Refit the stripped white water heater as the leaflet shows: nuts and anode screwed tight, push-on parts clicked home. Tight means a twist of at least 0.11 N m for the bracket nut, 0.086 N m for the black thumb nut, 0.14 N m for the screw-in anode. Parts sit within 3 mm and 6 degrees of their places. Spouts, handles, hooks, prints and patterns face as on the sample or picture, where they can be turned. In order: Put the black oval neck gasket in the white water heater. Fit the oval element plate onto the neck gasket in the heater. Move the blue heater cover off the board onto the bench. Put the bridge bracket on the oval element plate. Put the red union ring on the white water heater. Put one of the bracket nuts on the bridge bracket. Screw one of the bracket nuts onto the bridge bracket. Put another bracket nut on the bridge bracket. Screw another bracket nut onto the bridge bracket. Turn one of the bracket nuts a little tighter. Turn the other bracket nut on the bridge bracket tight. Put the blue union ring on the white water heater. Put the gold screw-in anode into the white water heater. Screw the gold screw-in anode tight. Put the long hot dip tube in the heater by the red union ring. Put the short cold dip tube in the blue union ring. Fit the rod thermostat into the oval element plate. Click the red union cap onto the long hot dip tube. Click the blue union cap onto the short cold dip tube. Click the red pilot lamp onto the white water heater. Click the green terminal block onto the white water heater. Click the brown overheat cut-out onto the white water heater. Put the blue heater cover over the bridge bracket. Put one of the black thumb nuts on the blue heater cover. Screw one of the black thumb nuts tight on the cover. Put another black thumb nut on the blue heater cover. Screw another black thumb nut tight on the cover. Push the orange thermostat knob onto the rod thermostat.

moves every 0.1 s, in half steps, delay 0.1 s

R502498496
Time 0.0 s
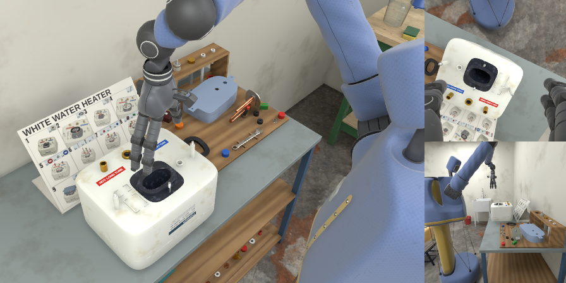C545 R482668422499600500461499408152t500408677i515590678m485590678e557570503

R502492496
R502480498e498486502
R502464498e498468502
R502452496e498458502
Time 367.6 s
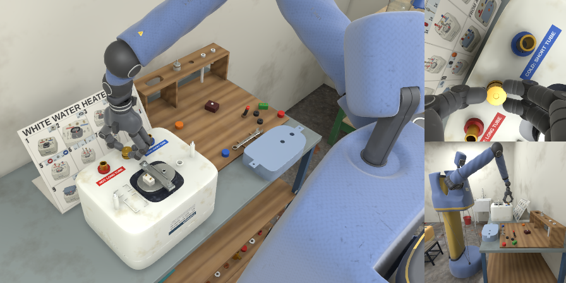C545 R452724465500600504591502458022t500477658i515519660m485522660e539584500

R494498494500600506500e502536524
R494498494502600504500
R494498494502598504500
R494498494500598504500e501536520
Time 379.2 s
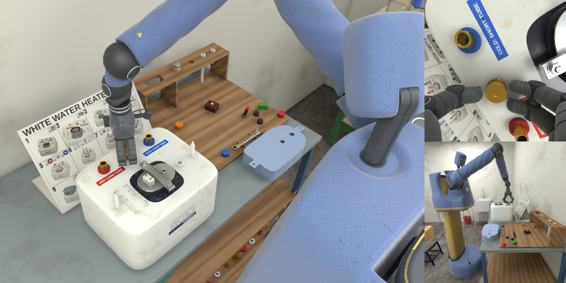C545 R451725465499600504541504409036t500470659i515528660m485528660e538584500

R500498496500438498500
R502498496500466498500i500495500m500495500
R500498498500486500500i500495500m500495500
R500498498500496500500t500497500i500500501m500495500
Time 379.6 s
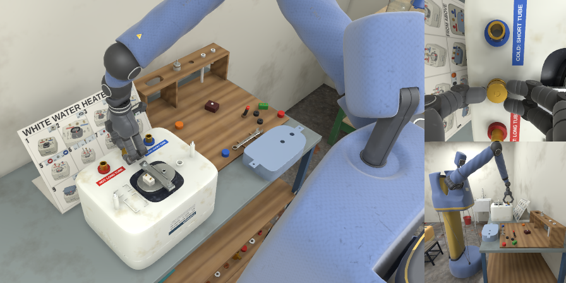C545 R451725465499600504568504426025t500476659i515524660m485523660e538581497

Rm500495500
Rt500500499i500498499m500500499
R500498498500514500500t500505498i500495498m500497498
R500498498500552502500t500509496i500492496m500494496e501520516
R500498498500584504500t500509496i500492496m500492496
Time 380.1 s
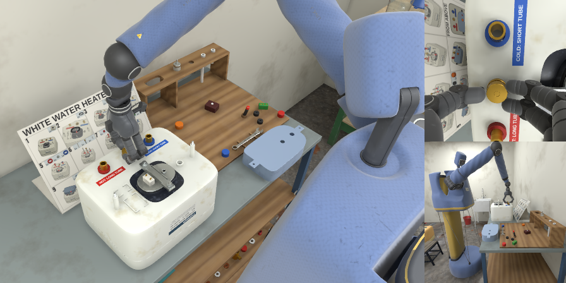C545 R451725465499600504561504421023t500476658i515523660m485521660e538582498

R500498498500598504500e504536528
R500498498500598504500t500508497i500492497m500492497
R500498496500598504500e502536526
R500498496500598504500
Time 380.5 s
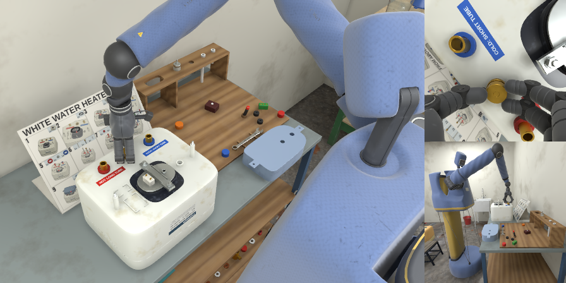C545 R452725465499600504503504400022t500477658i515522660m485520660e539588503

R500498494500598504500m500492496e501534522
R500498494500596504500
R500498494500596504500
R500498494500598504500e499534516
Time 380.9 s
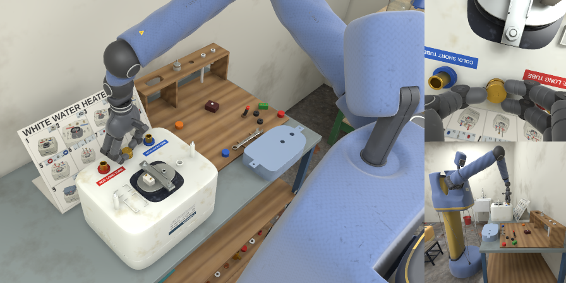C545 R452725465499600504429502430021t500477658i515522660m485520660e540597509

R499498492500598504500
R497498492500598504500e497534514
R497498492500598504500e497532512
R497498492500598504500e497532512
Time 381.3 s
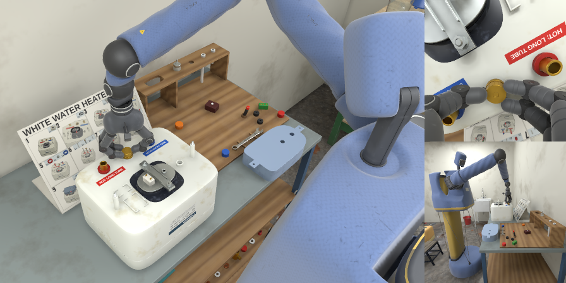C545 R452725465499600504400499495021t500477658i515521660m485520660e541603512

R497498492500598504500e497534512
R498498494500586502500e497528510
R498500496500550502500
Ri500498499m500489495
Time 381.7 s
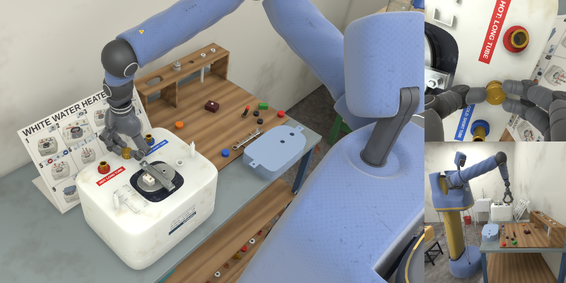C545 R452725464499600504418497557021t500477658i515518659m485522660e540607514

R500498500500502500500
hold
hold
R500498498
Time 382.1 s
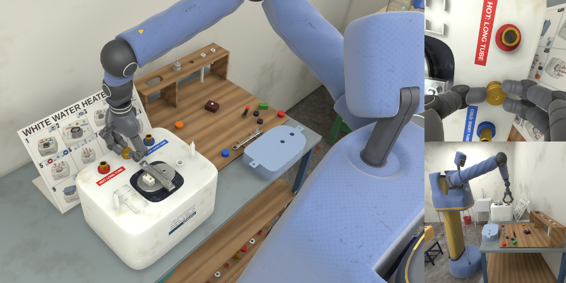C545 R452725464499600504419497559021t500477658i515518659m485522661e540608514

hold
hold
R500498498
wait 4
Rt500507497i500499500m500490495
Rt500503499m500496498
Rt500499500i500501500m500501500
Rt500498500i500502500m500502500
Rt500497500i500504500m500503500
R500498496t500496500i500505500m500504500
Rt500494501i500508500m500505500
Rt500496500
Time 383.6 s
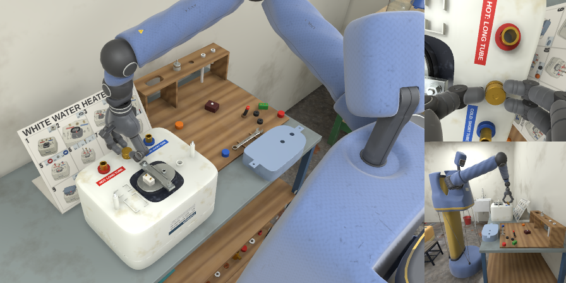C545 R452725464499600504419497559028t500473658i515521659m485525661e540608514

Rt500499500m500502499
hold
Ri500501501
R502484500e504480494
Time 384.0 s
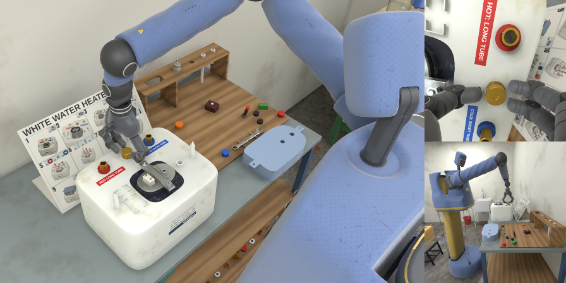C545 R452725464499600504419497559036t500470658i515527659m485529660e540608514

R504468506500498500500t500504500i500498500m500498500e511450485
R512456529500488500500t500505500i500495500m500495500e532444496
R522454559500478500500i500495500e551460515
R529454580500470500500t500499500i500499500m500500501e564470526
